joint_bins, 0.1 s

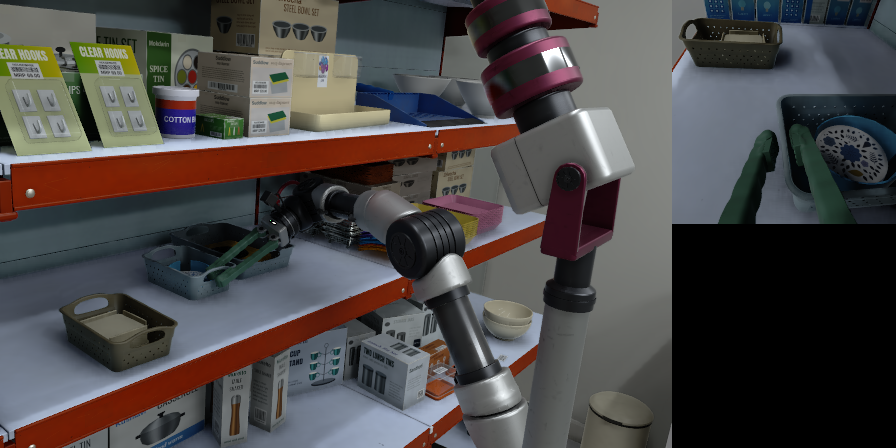R joints -2 27 -20 71 69 94 62, 620 124 1264, 14 87 -48, 97 -1 26, 12. Torso joints 140. Camera -253 906 1691, 59 -77 -26, -78 -62 8

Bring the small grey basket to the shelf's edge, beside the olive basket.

128 128 128 128 128 128 128 0 128
